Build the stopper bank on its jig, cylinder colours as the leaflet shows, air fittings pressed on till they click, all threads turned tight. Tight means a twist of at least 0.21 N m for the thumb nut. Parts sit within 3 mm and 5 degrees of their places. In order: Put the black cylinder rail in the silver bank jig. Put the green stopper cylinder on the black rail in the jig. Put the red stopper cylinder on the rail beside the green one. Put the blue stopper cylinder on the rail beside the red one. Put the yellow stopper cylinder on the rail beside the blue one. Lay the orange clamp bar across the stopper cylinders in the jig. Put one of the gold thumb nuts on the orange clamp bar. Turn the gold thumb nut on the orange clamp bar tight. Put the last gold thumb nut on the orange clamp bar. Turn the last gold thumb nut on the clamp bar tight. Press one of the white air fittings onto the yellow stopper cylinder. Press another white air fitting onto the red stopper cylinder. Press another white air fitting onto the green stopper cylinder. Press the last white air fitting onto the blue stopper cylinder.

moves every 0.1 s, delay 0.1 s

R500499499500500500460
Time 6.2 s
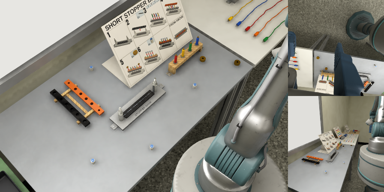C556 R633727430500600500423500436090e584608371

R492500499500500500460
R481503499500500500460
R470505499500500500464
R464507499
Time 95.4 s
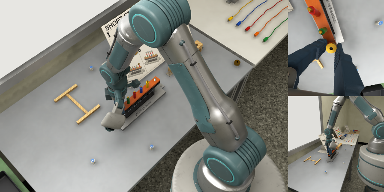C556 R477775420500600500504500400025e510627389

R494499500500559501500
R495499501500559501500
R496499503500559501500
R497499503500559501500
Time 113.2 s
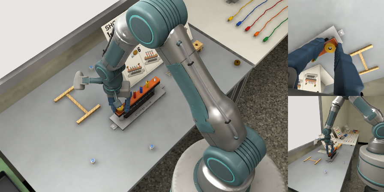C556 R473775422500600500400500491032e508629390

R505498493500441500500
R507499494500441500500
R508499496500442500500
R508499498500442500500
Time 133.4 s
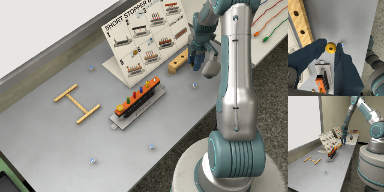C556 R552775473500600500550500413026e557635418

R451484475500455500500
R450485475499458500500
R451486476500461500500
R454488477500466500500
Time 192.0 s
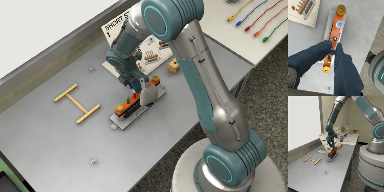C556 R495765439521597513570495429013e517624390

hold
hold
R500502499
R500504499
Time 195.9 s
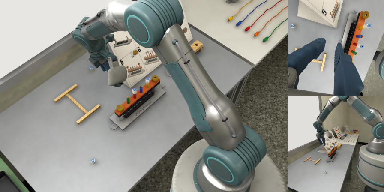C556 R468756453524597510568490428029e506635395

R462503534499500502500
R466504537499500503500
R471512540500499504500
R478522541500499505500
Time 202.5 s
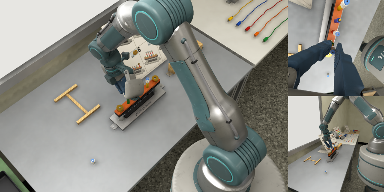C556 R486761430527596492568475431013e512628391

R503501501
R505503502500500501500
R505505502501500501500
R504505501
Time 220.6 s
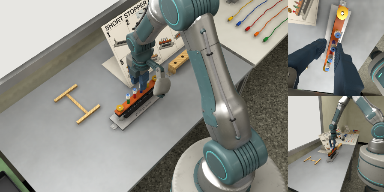C556 R498767443501600498571498430026e526625398

hold
hold
hold
R501493498
R502485497500500500534
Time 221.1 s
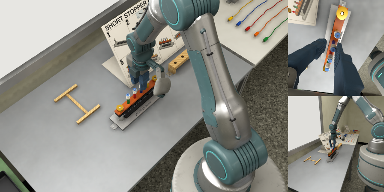C556 R499767443501600498571498429026e526625398

R503474497
R506466497
R516459493501500501500
R527457488
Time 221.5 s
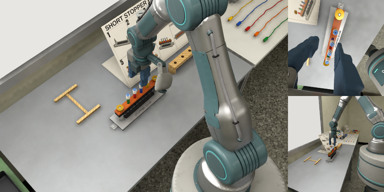C556 R500757442501600498571498429058e530619392

R533458486501500501500
R533463487
R524478490
R514494493500500499500
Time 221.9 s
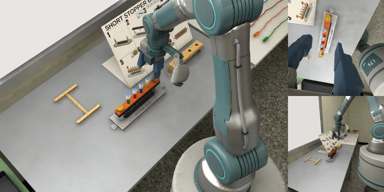C556 R512740436499600500571501430060e543609377

R506501497
hold
hold
R501499498
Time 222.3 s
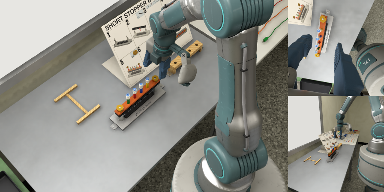C556 R516739435500600500571500430060e545608375

hold
hold
R500499499
hold
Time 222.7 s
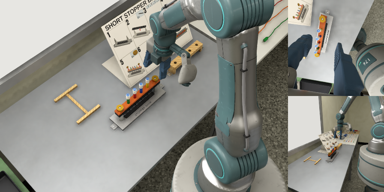C556 R516739435500600500571500430060e545607375

hold
hold
hold
hold
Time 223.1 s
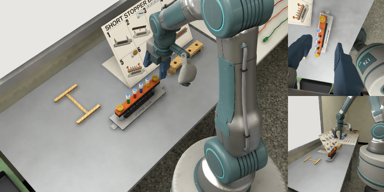C556 R516739435500600500571500430060e545608375

hold
hold
hold
hold
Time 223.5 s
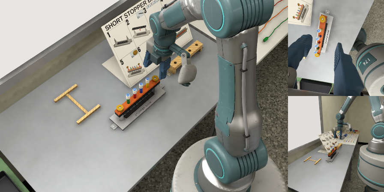C556 R516739435500600500571500430060e545608375

done
